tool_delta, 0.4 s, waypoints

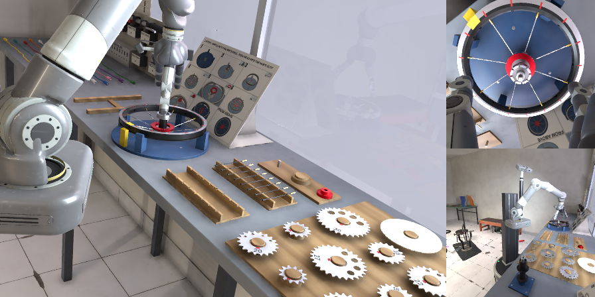R -110 412 1355, 0 100 1, -6 -1 100, 152, tips 0 -90 178, 30 119 162, 0 90 179, -30 119 162. Base. Camera 552, 6 38 92, 99 -15 0

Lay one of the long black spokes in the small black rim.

R489489500500500498485t500509498i500505496m500488500r500506495 B500500500
